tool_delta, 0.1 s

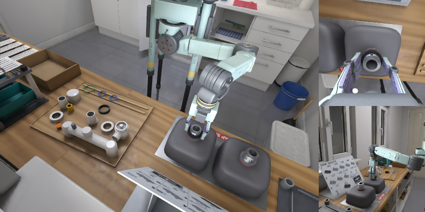R 181 535 401, 0 100 0, -92 0 38, 54. Base. Camera 659, 5 72 69, 100 -7 0

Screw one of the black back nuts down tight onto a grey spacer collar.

R501500500500500500515 B500500500
